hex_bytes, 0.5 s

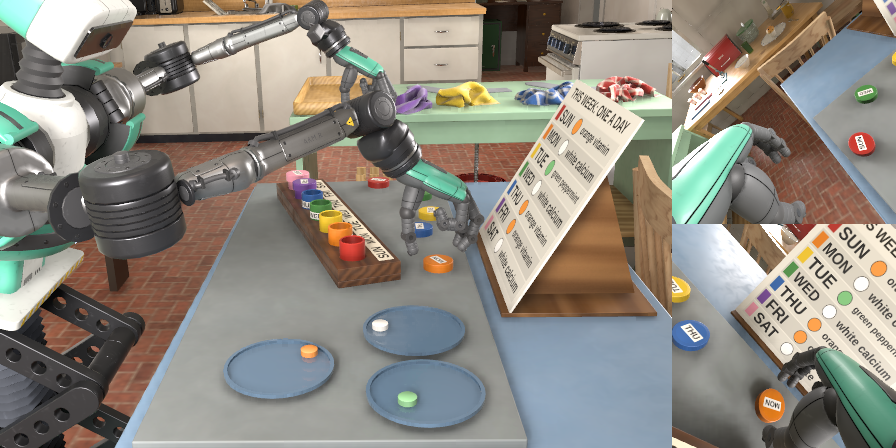R 130 385 993, 0 100 0, 97 0 23, 55, tips 15 11 124, 24 81 125, 6 81 125, -10 41 66, -21 39 60. L 52 299 1521, -1 100 0, -99 -1 12, 55, tips 15 -12 124, 24 -82 125, 6 -82 125, -10 -40 66, -22 -39 59. Base. Camera 434, -1 33 94, 100 3 0

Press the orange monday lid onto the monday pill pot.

7F680591A81B8088019818018588008007978007FF7AB800800800800800800800C5455B8C68008008006E0800800800800800800800800800800800800800800800800800800
